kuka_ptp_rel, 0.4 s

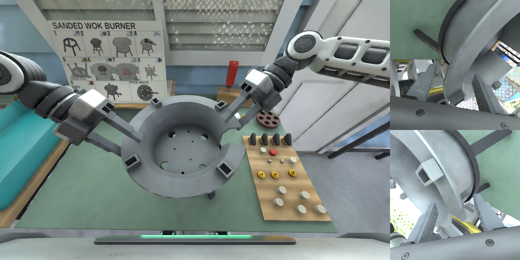R joints 93 54 -96 108 136 -71 25, 351 -104 230, -37 62 -69, 17 -69 -71, 58. L joints 40 72 -33 133 117 -78 63, 279 160 231, -16 -64 -75, 22 -77 60, 58. Torso joints 418. Base. Head 0 52. Camera 115 0 496, 62 0 -79, 0 -100 0

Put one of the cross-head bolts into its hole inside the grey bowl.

R: PTP_REL {A1 5.20, A2 8.90, A3 -1.72, A4 2.25, A5 -5.11, A6 -5.73, A7 1.09}
R: GRIP(22.6)
L: PTP_REL {A1 5.03, A2 2.69, A3 4.87, A4 -4.47, A5 9.02, A6 -6.62, A7 -1.14}
